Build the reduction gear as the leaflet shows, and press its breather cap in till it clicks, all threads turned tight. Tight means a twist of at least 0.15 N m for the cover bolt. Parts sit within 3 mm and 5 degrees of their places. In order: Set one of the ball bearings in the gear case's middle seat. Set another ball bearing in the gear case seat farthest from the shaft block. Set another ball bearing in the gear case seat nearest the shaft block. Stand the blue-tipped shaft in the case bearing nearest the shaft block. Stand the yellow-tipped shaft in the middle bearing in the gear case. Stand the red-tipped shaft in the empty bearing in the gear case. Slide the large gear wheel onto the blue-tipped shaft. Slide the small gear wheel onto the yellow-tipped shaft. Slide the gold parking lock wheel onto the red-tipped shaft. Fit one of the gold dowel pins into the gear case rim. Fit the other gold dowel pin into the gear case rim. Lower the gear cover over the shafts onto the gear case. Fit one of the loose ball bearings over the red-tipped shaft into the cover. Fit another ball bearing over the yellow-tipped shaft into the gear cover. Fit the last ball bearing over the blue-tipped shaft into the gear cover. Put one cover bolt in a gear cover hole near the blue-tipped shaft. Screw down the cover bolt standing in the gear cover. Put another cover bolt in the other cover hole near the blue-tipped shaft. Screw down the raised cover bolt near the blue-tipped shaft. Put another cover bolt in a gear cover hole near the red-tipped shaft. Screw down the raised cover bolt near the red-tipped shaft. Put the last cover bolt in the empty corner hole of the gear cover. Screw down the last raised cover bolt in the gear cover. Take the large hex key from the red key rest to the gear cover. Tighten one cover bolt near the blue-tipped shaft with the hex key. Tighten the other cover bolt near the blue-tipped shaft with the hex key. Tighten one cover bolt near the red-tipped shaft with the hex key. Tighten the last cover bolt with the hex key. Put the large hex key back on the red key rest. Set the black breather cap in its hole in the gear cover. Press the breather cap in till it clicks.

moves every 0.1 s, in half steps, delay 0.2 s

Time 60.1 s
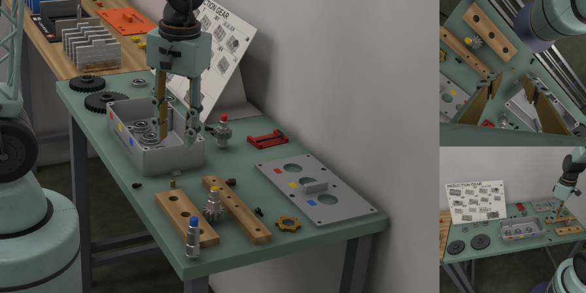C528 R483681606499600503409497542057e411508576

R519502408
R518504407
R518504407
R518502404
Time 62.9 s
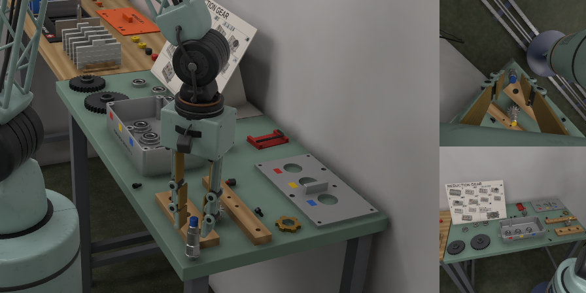C528 R496694543500600500409500542044e432512560

hold
hold
R500500500500500500460
R500500500500500500460
R500500500500500500460
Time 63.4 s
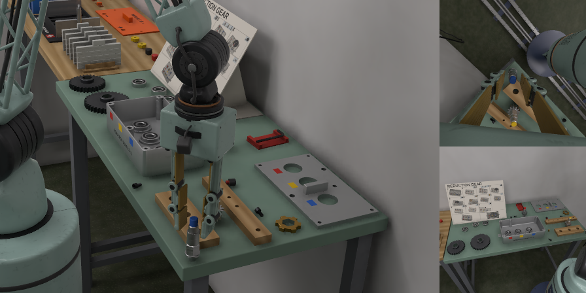C528 R496695543500600500409500542044e433512560

R500500500500500500463
hold
hold
R500496500
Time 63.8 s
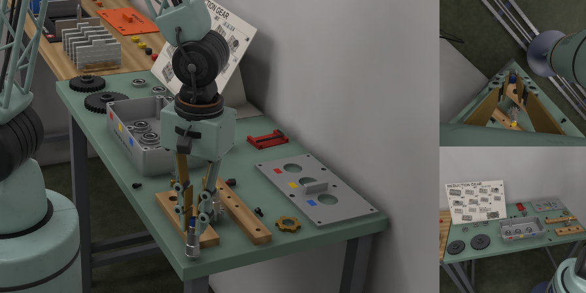C528 R496695543500600500409500542019e433512560

R500476500
R498452504
R495430519
R493422539500502500500
